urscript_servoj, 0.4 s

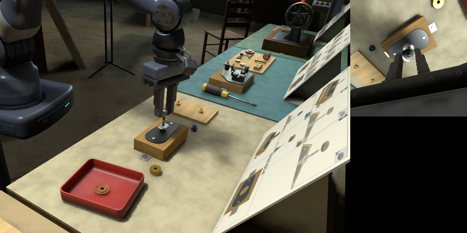R joints 11 38 70 0 71 -162, 564 -101 99, 1 0 -100, -49 -87 0, 27. Torso joints 437. Camera 702 -700 424, -16 86 -49, 97 23 9
servoj([0.1991, 0.6664, 1.2255, 0.0025, 1.2402, -2.8308])
rq_move(191)
set_torso([0.437])

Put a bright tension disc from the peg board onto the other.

servoj([0.1989, 0.6760, 1.2315, 0.0027, 1.2248, -2.8308])
rq_move(254)
